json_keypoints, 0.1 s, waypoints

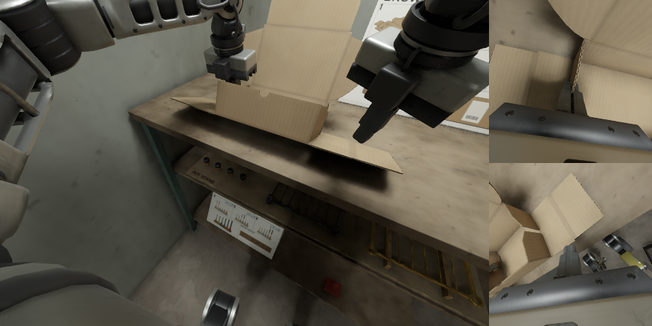R 397 -69 114, 24 4 -97, -58 -80 -17, 0. L 548 209 55, 14 -3 -99, -19 -98 0, 2. Base. Head 20 45. Camera 116 27 278, 67 24 -70, 34 -94 0
{"right": {"points": [368.2, -73.4, 230.6, 402.5, -60.6, 115.8, 391.0, -76.6, 112.4]}, "left": {"points": [530.4, 212.2, 174.0, 545.7, 197.8, 55.4, 549.9, 219.7, 55.3]}, "base": [0.0, 0.0, 0.000], "head": [0.346, 0.782]}

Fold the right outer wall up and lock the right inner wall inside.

{"right": {"points": [337.2, -107.8, 198.3, 373.6, -95.6, 84.2, 368.6, -114.9, 82.3]}, "left": {"points": [542.5, 209.5, 177.4, 548.3, 198.3, 57.7, 552.1, 217.9, 57.7]}, "base": [-0.1, 0.0, 0.000], "head": [0.344, 0.780]}
